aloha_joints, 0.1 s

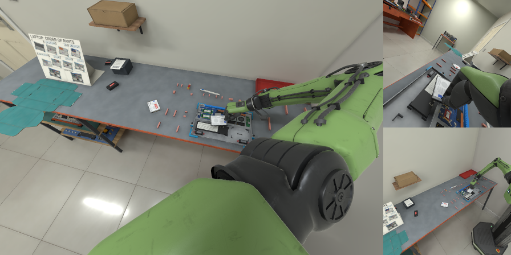R joints -51 92 90 35 55, 359 -424 80, 15 16 -98, 64 74 22, 0, tips 15 41 124, 17 51 126, 6 45 63, -10 43 56. Torso joints 743. Base. Camera 107 -37 682, 44 -27 -86, -53 -85 0
[-0.892, 1.598, 1.564, 0.611, 0.959, 0.00, 0.015, 0.041, 0.124, 0.017, 0.051, 0.126, 0.006, 0.045, 0.063, -0.010, 0.043, 0.056, 0.743, 0.000, 0.000, 0.000]

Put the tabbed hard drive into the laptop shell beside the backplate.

[-0.892, 1.596, 1.561, 0.615, 0.958, 0.00, 0.021, 0.062, 0.115, 0.021, 0.031, 0.117, 0.006, 0.045, 0.062, -0.010, 0.043, 0.056, 0.743, 0.000, 0.000, -0.105]
